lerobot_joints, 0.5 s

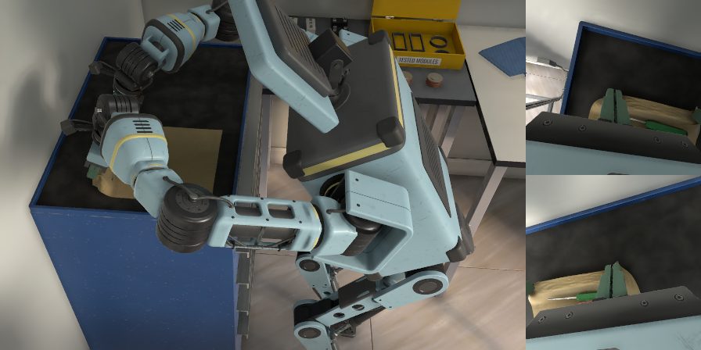R joints 138 18 -95 79 -96 81 -118, 650 -74 1001, 42 1 -91, 0 -100 -1, 2. L joints 140 21 -97 80 85 -80 61, 652 95 1002, 42 1 -91, 1 -100 -1, 2. Torso joints 344. Base. Camera 221 958 1961, 3 -68 -73, -100 -7 3
{"right_j1.pos": 138.0, "right_j2.pos": 18.3, "right_j3.pos": -95.2, "right_j4.pos": 79.4, "right_j5.pos": -96.4, "right_j6.pos": 80.6, "right_j7.pos": -118.0, "right_grip.pos": 2, "left_j1.pos": 139.5, "left_j2.pos": 20.6, "left_j3.pos": -97.4, "left_j4.pos": 80.5, "left_j5.pos": 84.9, "left_j6.pos": -79.7, "left_j7.pos": 61.1, "left_grip.pos": 2, "t1.pos": 343.7, "forward.pos": 0.0, "left.pos": 0.0, "turn_left.pos": 0.0}

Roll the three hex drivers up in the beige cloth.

{"right_j1.pos": 141.1, "right_j2.pos": 22.1, "right_j3.pos": -93.8, "right_j4.pos": 90.5, "right_j5.pos": -95.0, "right_j6.pos": 84.2, "right_j7.pos": -111.1, "right_grip.pos": 1, "left_j1.pos": 143.2, "left_j2.pos": 24.5, "left_j3.pos": -96.8, "left_j4.pos": 91.7, "left_j5.pos": 86.7, "left_j6.pos": -82.8, "left_j7.pos": 67.9, "left_grip.pos": 2, "t1.pos": 344.7, "forward.pos": 0.0, "left.pos": 0.0, "turn_left.pos": 0.0}
